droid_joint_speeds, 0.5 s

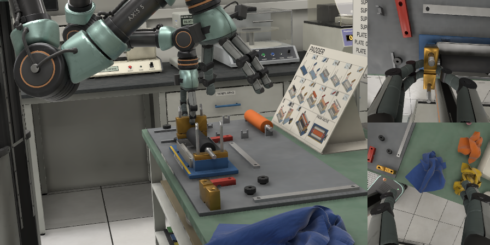R joints 11 18 121 23 -111 57, 489 -279 1136, 31 7 -95, 67 -72 17, 126, tips 0 -75 146, 12 74 147, -12 74 147. L joints -17 28 109 26 -90 117, 328 356 931, -1 1 -100, 31 -95 -1, 18, tips 0 20 145, 12 -15 146, -12 -14 147. Torso joints 923. Base. Camera 539 -1386 1332, -13 96 -23, 99 12 -5

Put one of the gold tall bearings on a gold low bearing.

[0.00, 0.01, -0.01, 0.01, 0.01, -0.01, 0.00, 0.000, 0.004, 0.000, 0.000, -0.004, 0.000, 0.000, -0.004, 0.000, 0.01, -0.02, -0.04, -0.02, 0.01, -0.03, 0.98, 0.000, 0.006, 0.004, 0.000, -0.005, 0.004, 0.000, -0.006, 0.004, 0.000, 0.000, 0.000, 0.000]
